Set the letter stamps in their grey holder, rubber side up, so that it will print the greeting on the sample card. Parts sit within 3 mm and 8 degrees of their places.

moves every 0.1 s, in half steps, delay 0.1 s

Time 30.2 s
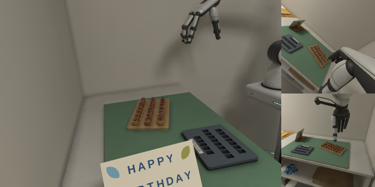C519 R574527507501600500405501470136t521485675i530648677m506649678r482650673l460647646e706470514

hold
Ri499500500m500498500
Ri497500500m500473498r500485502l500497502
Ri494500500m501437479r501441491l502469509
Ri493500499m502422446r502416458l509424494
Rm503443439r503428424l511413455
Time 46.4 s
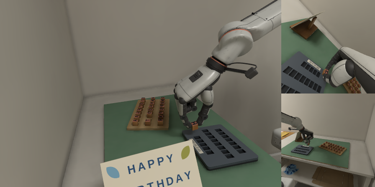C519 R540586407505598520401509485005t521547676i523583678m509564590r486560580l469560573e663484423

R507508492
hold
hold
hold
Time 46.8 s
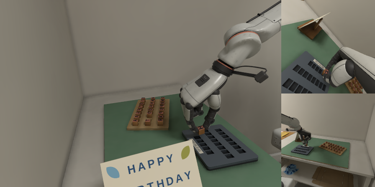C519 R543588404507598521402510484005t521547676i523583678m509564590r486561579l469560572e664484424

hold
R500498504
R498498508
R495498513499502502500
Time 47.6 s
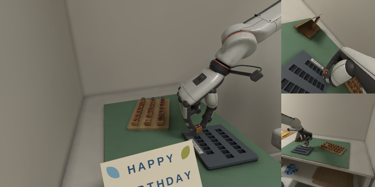C519 R541588407506598520402509485005t521547676i523583678m509564590r486561579l469560572e664484424

hold
R502498501
hold
hold
hold
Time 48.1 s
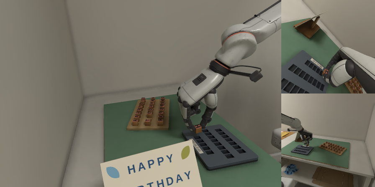C519 R541588407506598520402509485005t521547676i523583678m509564590r486561579l469560572e664484424

R501510503
R501520503499502497500
R501524503
R500518500
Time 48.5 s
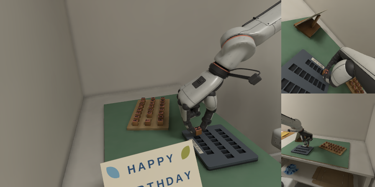C519 R541590407507598520402510486005t521547676i523583678m509564590r486561579l469560572e662484423

R502512501
R500508500
R497504496
R497502494497500501500
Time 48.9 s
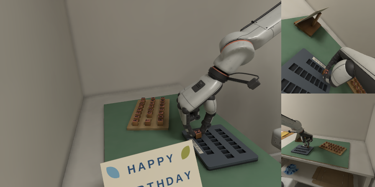C519 R541594407507598519402510486005t521547676i523583678m509564590r486561579l469560572e661485423

R500502500485498506500
R504504509474500510500
R505502516473502512500t504518495
R503504515475500509500
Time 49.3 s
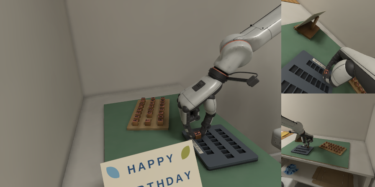C519 R541595407503600507401504485005t521547676i523583678m509564590r486561579l469560572e663484423

R504504514476500505500
R503502511484502505500
hold
R502498501501500503500
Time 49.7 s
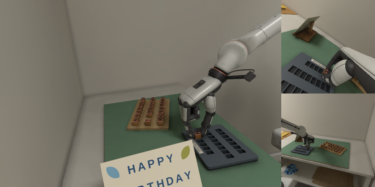C519 R541595408499600494401498485005t522547676i523583678m509564590r486561579l469560572e665484424

R502498501
hold
hold
R500500500t501509497i501491497
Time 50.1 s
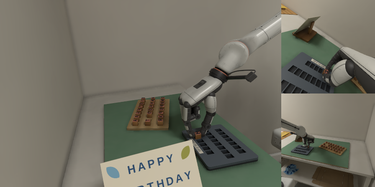C519 R541595408497600494401497485005t522547676i523583678m509564590r486561579l469560572e666484424

Rt499500500i500499500
Rt500499500i500501500
R502498501t500499500i500502500
Rt501499500i500502500
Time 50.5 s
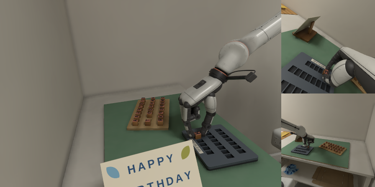C519 R541595408497600494401497485008t522545677i523585678m509564590r486561579l469560572e666484424

R502494501t501498500i500503500
R504482500t500492500i499510500m500498504r500498505l501497503
R505472503t499489500i499513500m500496506l500498504
R499474506501502498500t499492500m500499510r500497510l501497508
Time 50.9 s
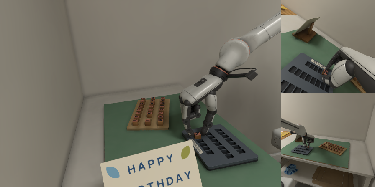C519 R542593408497600494401496485015t522540677i522591678m509562592r486560582l469558574e667485424

R485480515i499505500m500500506r500499506l500500505
R463478530501506498500m500500504r499500505l501499503
R442472548502510501500m500500503r500500503l500500502
R427480558502512501500m500500503r500500503l500500502
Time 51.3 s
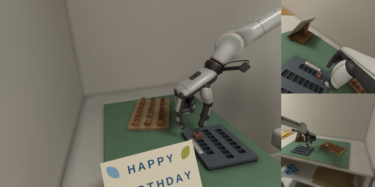C519 R536588413498600495401497488025t521534677i521599678m509561599r486558589l469556580e666484424

R419490563502512501500m500500503r500500503l501500502
R419498563503514502500m499500503r500499502l501500502
R421500564503514502500m499500503r500499502l501500502
R423500565503514502500m500501503l500499502
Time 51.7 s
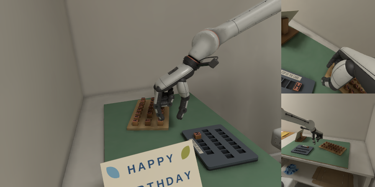C519 R519586426498600496400498498025t521534677i521599678m509561603r486558593l470556583e651485425

R421498564505514503500m500501502
R419498563505514503500
R423500560504512505500
R429508557504512505500l501500500
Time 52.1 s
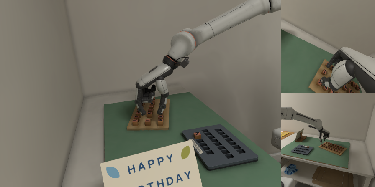C519 R502586440498600498400498508025t521534677i521600678m509561605r486557594l469555584e635489428

R442514548503510504500
R464514528503506504500
R485510515503504504500
R498504503
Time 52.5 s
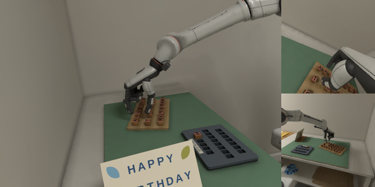C519 R491589449498600500401498513025t521534677i521600678m509561605r486557594l470555584e623495431

hold
R501498498502500501500
hold
hold
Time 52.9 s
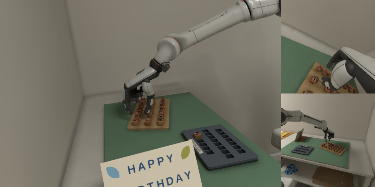C519 R490590449497600500401497514025t521534677i521600678m509561605r486557594l470555584e623495431

hold
R494506503t500505500i500494500
R486516508
R486524508t500505500i500494500
R493524505t500504500i500494500
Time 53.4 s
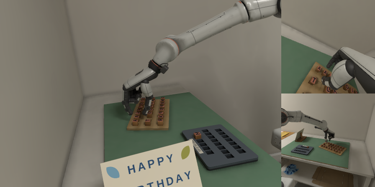C519 R489591450497600501401497514022t522536677i521597678m509561605r486557594l470555584e621496432

R497516501t500504500i500494500
R500510500t499504500i500493500
R501504498t499504500i500493500
R503502499t500504500i501493500
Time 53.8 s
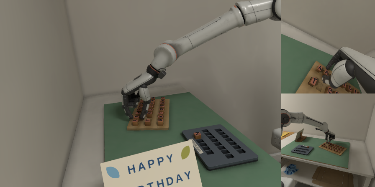C519 R487596451497600501401497514012t522542677i522589679m509561605r486557594l470555584e618498433

Rt500505500i501493500
Rt500501500i500497499
Rt501507498i501492497m500500499r500500498l500500499
R502496501t501514496i502485495m500500496r500500496l500500496
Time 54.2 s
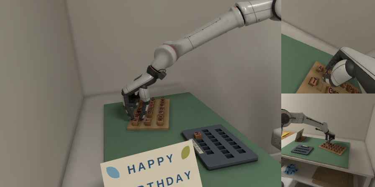C519 R487596451497600501401497514006t521545677i522584679m509561605r486557594l470555584e618498432

R502490501t502520493i503481493r500500496l501501496
R503478499500498500500t502519494m500500495r500500496l501501496
R511460492t502520494i503481493m500500495r500500496l501501496
R522448480501496498500r500500496
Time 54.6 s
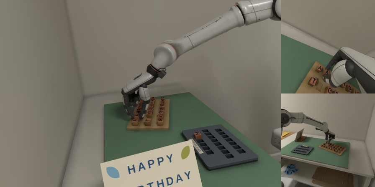C519 R487594451497600501401497513005t521545676i523582678m509562601r486557590l470556580e619497432

R546454459504492497500m500500496r500501496l500501497
R565474440507490495500m500500496r500501496l500501497
R579488427508488493500
R583496425508486490500m500500496r499501496l500501497
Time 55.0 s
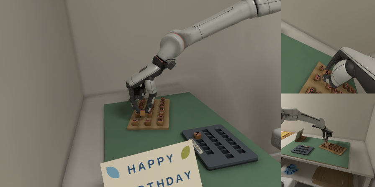C519 R496586443498600503400498509005t521545676i523581678m509562596r486558585l470557576e629492429

R586500424508486490500m500500496
R586500424508486490500
R584500423508486490500m500501497r500502498l500501499
R585500421508486490500
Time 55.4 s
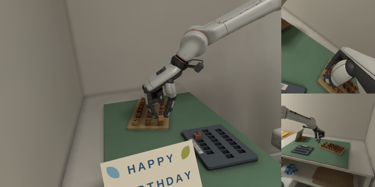C519 R511585429501600509400501500005t521545676i523581678m509563592r486558581l469558573e643487424

R587500422508486490500
R586502424507486492500
R578506429507486492500
R569510438507488492500
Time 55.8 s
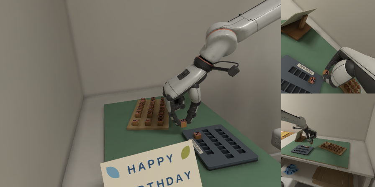C519 R532585411505598517401507489006t521545676i523581678m509564590r486560580l469559572e657485423

R546512459
R522512480500498496500
hold
R503502499
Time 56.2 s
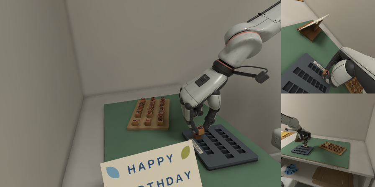C519 R542587402506598521402509484006t521545676i523581678m509564590r486560580l469559572e663484423

hold
hold
hold
R498512499
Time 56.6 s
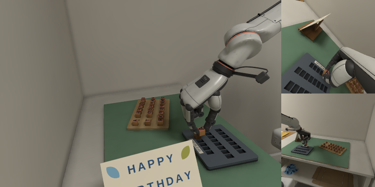C519 R542588401507598520402511484006t521545676i523581678m509564590r486560580l469559572e663484423

R498524499501502503500
R499526497
R501516498
R502512501
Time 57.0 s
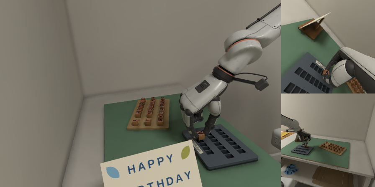C519 R542592401506598521402510485006t521545676i523581678m509564590r486560580l469559572e661485423

R502508501
R497504496
R494502494497500501500
R499502502485500506500
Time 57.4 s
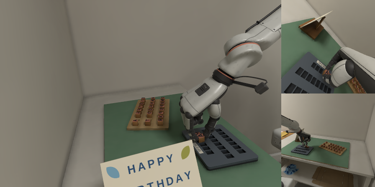C519 R541594400506598521402510484006t521545676i523581678m509564590r486560580l469559572e660485422

R506504510474502510500
R506502515471502511500
R504502514475502509500
R503502511478500506500
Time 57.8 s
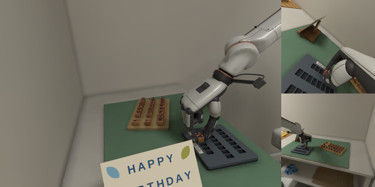C519 R542595401500600504401501484006t521545676i523581678m509564590r486560580l469559572e664484424

R503502511484500505500
R503500506494502503500t504520494i503482494m500500499r499501499
hold
R500498500502500501500
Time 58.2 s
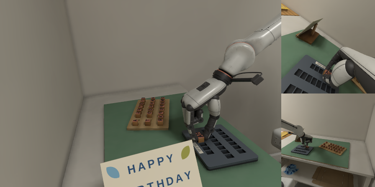C519 R542595402497600495401496485006t521545676i523581678m509564590r486560580l469559572e667484424

hold
hold
R502500501
hold
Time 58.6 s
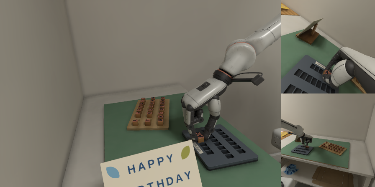C519 R542595402497600496401496485006t522545676i523581678m509564589r485561579l469559572e667484424

Rt502512497i502490497
Rt500501500i500499500
Rt500499500i500501500
Rt500498500i499501500
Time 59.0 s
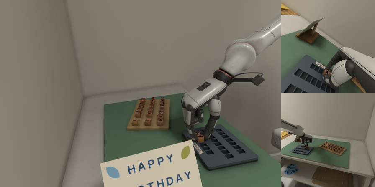C519 R542595402497600496401496485007t521544677i523583679m509564589r485561579l469559572e667484424

Rt500498500i499502500
R502496501t500498500i499502500
R503490502t500492500i499511499m500500503r500498503l500499502
R506478501t500488500i499515499m500498510r500497509l501497507
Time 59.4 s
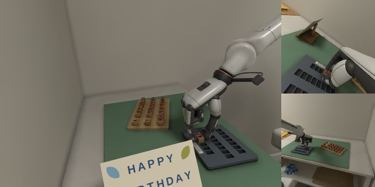C519 R542595402497600496401496485011t521542677i522585679m509564589r485561579l469559572e667485424

R503470506t500492500m500500508r500499507l501498505
R498472515500502500500t500498500m500500504r500499504l501498507
R490476535500504500500i500501500m500498506r500500503l501499506
R477474565501508498500
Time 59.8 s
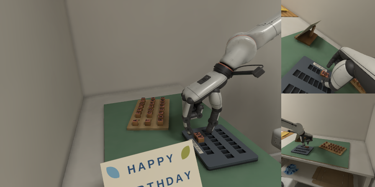C519 R542590404496600496401496486027t521533677i521599678m509563597r486558587l469556580e670485424

R470476591503512499500m499500507r500500503
R466488602503512499500m499501503r500500503l501500502
R464496606503512499500r500500503
R464500606503514499500m500501501r500500503
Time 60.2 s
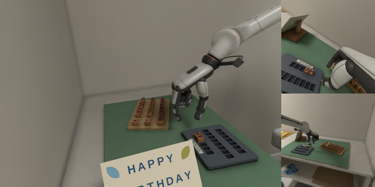C519 R536586424497600496400497494025t521534677i522599678m509561604r486558591l470556584e667484423

R465500609503514502500r500499502
R466500607503512502500
R466500607504514500500m500500501
R466500607504514500500
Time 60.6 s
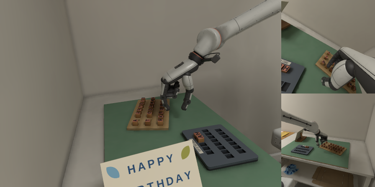C519 R529586444497600497400497502025t521534677i522599678m509562605r486557594l470556585e657485426

R467504601506512501500
R471510594504512500500
R476516576504510500500
R486516545503506502500
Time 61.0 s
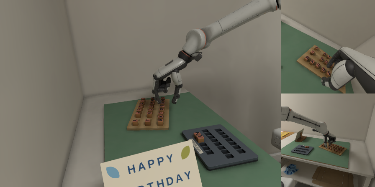C519 R521587468497600499401498512025t521534677i522599678m509562605r486557594l470556585e646487431

R496510516
R499504502
hold
hold
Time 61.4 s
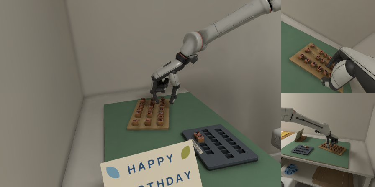C519 R520589472497600500401497514025t521534677i522599678m509562605r486557594l470556585e643488433

hold
hold
hold
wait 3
R494510503500502500500t500506500i500496500
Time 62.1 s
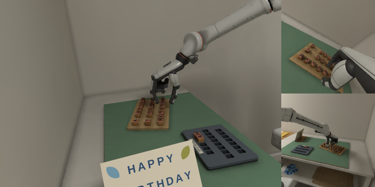C519 R520589472497600500401497514025t521534677i522599678m509562605r486557594l470556585e643488433

R487520507
R487526507i500496500
R491522504t500505500i500495500
R496516503t500505500
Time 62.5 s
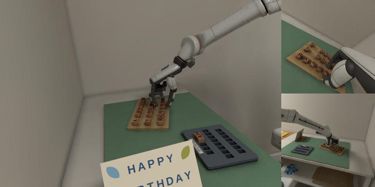C519 R517594473497600500401497514017t521540677i522596678m509562605r486557594l470556585e639489435

R500512500i500495500
Rt500504500i500495500
Rt500504500i500495500
R503498499t500505500i500495500
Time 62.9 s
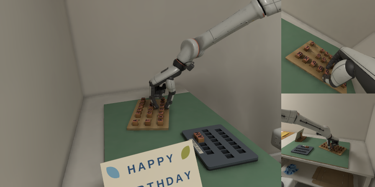C519 R517596473497600500401497514009t522545677i522590678m509562605r486557594l470556585e638489435

Rt500505500i500495500
Rt500500499i500499500
Rt500506498i501493498m500500498r500500499l500500498
R500492500t501513495i502486495m500499495r500500496l500500496
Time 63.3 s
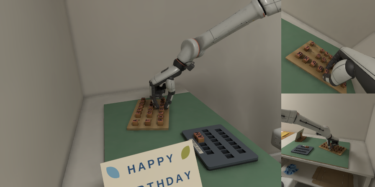C519 R517596473497600500401497514005t522548677i522587679m509562605r486557594l470556585e638489435

R501482498t502519494i503482494l501500496
R505462491m500500495r500500496l501501496
R508448477501498498500m500500495r500500496l501501496
R517454448504494497500r500501496
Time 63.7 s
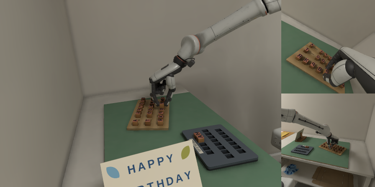C519 R517592473496600500401496514003t522549676i523585678m509561601r486557590l470556581e640489434

R528470422506490494500m500500496r500501496l501501497
R533486404507488492500m500500496r500501496l500501497
R534496398506488494500
R536500394506488494500m500500496r500501496l500501497
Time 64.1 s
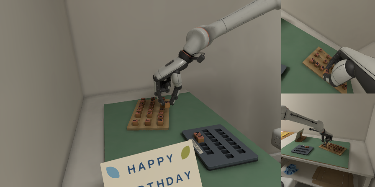C519 R523585455500600505400500507003t522549676i523585678m509562595r486558584l470558576e648486429

R538498395507486492500
R537500397505486491500m500501497r500501497l500501497
R536500394504488493500m500502498r499502498l500501498
R536500394506488494500
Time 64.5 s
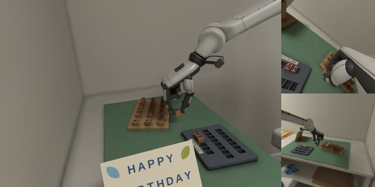C519 R530585433504599511400504498003t522549676i523585678m509562591r486558580l469559573e657485424

R536500394506488494500
R535500396504488493500m500501499r500502499
R538502395504486493500
R535506405506488494500
